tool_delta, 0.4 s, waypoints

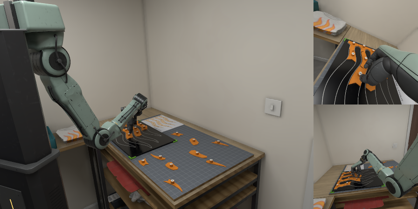R -216 563 1324, -17 99 -3, -31 -3 95, 14, tips 19 33 149, 20 79 150, 8 53 89, -13 49 80. Base. Camera 628, -2 29 96, 100 7 0

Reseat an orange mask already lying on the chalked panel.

R463523487492492558501t500500500i500500500m500500501r500500500 B500500500
